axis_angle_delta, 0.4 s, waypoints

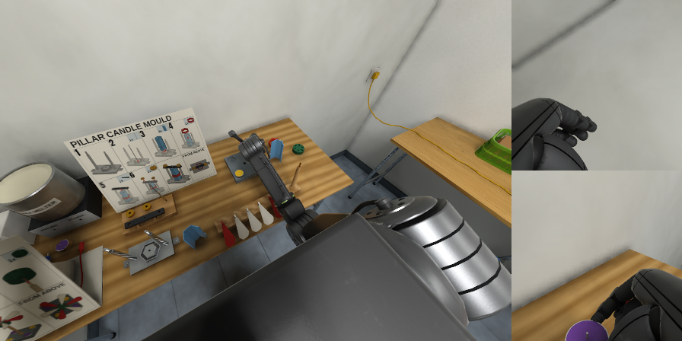R 607 -234 128, 56 26 -79, 43 -90 1, 22, tips 12 15 105, 13 61 105, 5 38 55, -8 35 48, -18 35 44. L 511 327 524, 91 -37 17, -39 -91 11, 81, tips 13 10 103, 18 -89 104, 3 -89 105, -11 -90 102, -24 -88 86. Base. Head -27 54. Camera 118 -32 654, 53 -28 -81, -46 -89 0

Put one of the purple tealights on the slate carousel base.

right position: -0.4 3.9 -6.2; rotation: 0.08 -0.02 1.00 4.6; gripper: 0.6; thumb: 0.1 0.8 -0.1; index: 0.1 -0.8 -0.1; middle: 0.0 0.0 0.0; ring: 0.0 0.0 0.0; little: 0.0 0.0 0.0
left position: 0.0 0.0 0.0; rotation: 0.75 -0.61 -0.25 0.1
base: 0.0 0.0 0.0
